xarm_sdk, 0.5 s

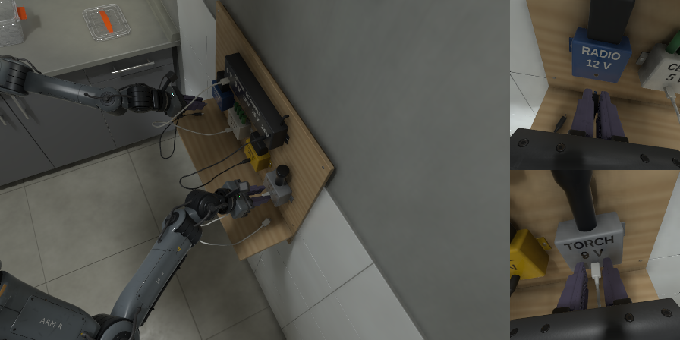R 653 -186 136, 89 0 -46, 0 -100 0, 24. L 617 203 133, 89 0 -46, -1 -100 0, 11. Base. Camera 341 -545 1055, 31 41 -86, 89 -45 10
right.set_servo_cartesian([653.3, -185.9, 135.9, 179.9, -62.7, 0.3])
right.set_gripper_position(216)
left.set_servo_cartesian([616.8, 203.0, 132.7, -179.4, -62.3, -0.9])
left.set_gripper_position(97)
base.move(0.0, 0.0, 0.0)

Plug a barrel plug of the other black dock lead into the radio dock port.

right.set_servo_cartesian([653.1, -186.0, 135.6, 179.8, -62.6, 0.3])
left.set_servo_cartesian([647.8, 202.8, 132.2, -180.7, -64.3, 2.9])
left.set_gripper_position(0)
base.move(0.1, 0.0, 0.0)
